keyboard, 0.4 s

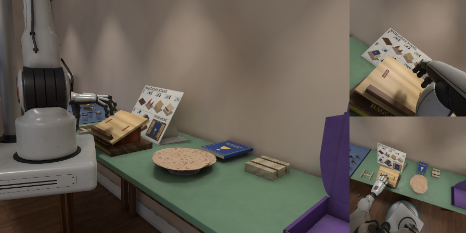R -363 288 1207, 34 90 27, 71 -43 56, 136, tips 20 -42 161, 30 175 155, 7 172 158, -19 142 160, -39 111 150. Base. Camera 419, 1 20 98, 100 -4 0

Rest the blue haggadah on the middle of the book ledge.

> d2 r1 s1 thumb 2 0 -2 index 0 0 1 middle 0 0 1 ring 1 6 -1 little 1 15 -11
